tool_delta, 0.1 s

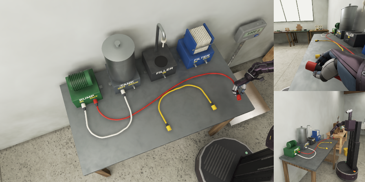R 616 1398 590, -6 72 -69, -100 -9 0, 16, tips 12 24 104, 20 55 105, 6 51 105, -8 33 51, -18 33 46. Base. Camera 1488, -3 91 41, 100 3 0

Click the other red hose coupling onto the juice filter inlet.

R500500500500500500485t503519494i498489497m500491496r500500498l500500498 B500500500
